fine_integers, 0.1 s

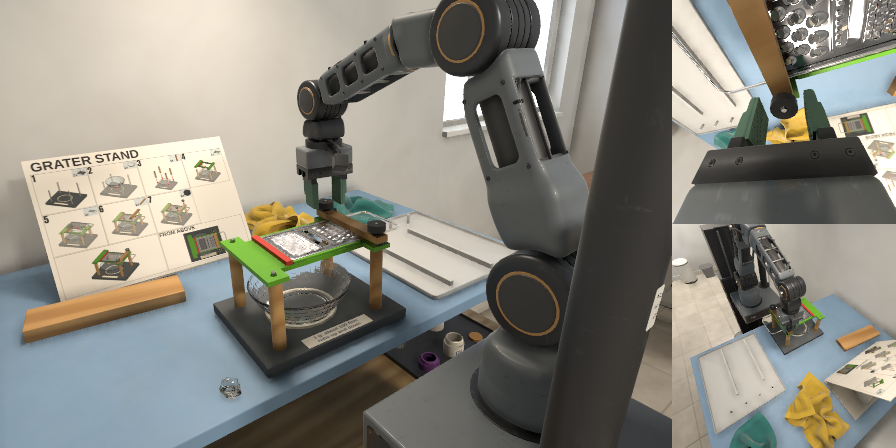R 512 14 1040, 0 0 -100, 14 99 0, 46. Base. Camera -163 477 1305, 76 -55 -36, -59 -81 -2
51238,1427,103993,2246,31310,6,4609,0,0,0

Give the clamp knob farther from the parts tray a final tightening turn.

50600,1377,105387,467,31387,8,4609,5,0,4
